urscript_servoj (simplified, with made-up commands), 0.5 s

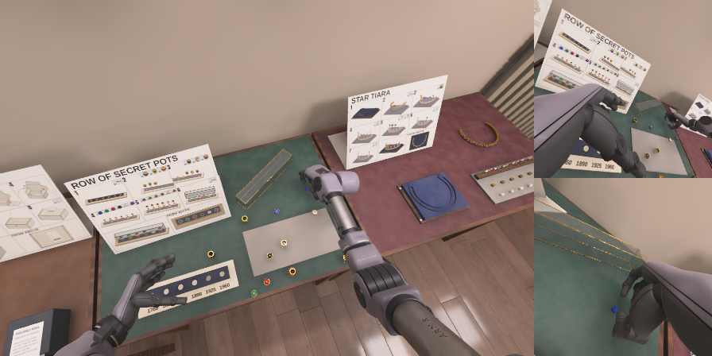R joints 23 8 59 24 -46 -20, 605 -308 28, 4 8 -100, 99 16 5, 12, tips 15 27 109, 23 65 110, 5 44 74, -11 40 66, -27 37 60. L joints -26 23 135 51 -51 51, 369 170 237, 9 -90 -43, -95 -20 22, 96, tips 15 12 123, 26 -105 124, 5 -106 125, -16 -106 122, -40 -102 103. Torso joints 581. Base. Head -17 60. Camera 223 -20 877, 47 -15 -87, -30 -96 0
right: servoj([0.4053, 0.1368, 1.0365, 0.4148, -0.7951, -0.3447])
right: rq_move(223)
right: set_thumb([0.015, 0.027, 0.109])
right: set_index([0.023, 0.065, 0.110])
right: set_middle([0.005, 0.044, 0.074])
right: set_ring([-0.011, 0.040, 0.066])
right: set_little([-0.027, 0.037, 0.060])
left: servoj([-0.4511, 0.3961, 2.3499, 0.8939, -0.8970, 0.8956])
left: rq_move(0)
left: set_thumb([0.015, 0.012, 0.123])
left: set_index([0.026, -0.105, 0.124])
left: set_middle([0.005, -0.106, 0.125])
left: set_ring([-0.016, -0.106, 0.122])
left: set_little([-0.040, -0.102, 0.103])
set_torso([0.581])
set_base([0.000, 0.000, 0.0000])
set_head([-0.3004, 1.0505])

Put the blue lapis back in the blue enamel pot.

right: servoj([0.4547, 0.1204, 0.9651, 0.3813, -0.8244, -0.4564])
right: set_index([0.023, 0.064, 0.110])
left: servoj([-0.4508, 0.3967, 2.3494, 0.8950, -0.8971, 0.8951])
